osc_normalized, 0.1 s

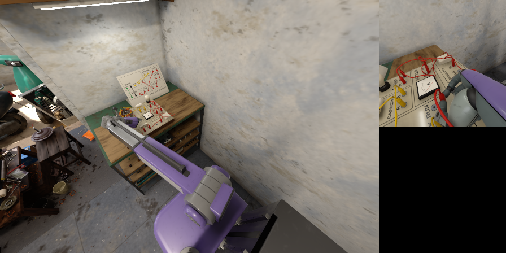R 802 -30 955, 63 -39 -67, -64 -75 -16, 0, tips 17 40 103, 19 61 104, 7 32 70, -8 28 64, -17 31 56. Base. Head -42 50. Camera 14 120 1673, 48 -43 -76, -67 -74 0

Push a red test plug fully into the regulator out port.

[0.015, -0.021, -0.005, 0.000, 0.000, 0.000, 1.00, 0.000, 0.000, 0.000, 0.000, 0.000, 0.000, 0.000, 0.000, 0.000, 0.000, 0.000, 0.000, 0.000, 0.000, 0.000, 0.000, 0.000, 0.000, 0.000, 0.000]
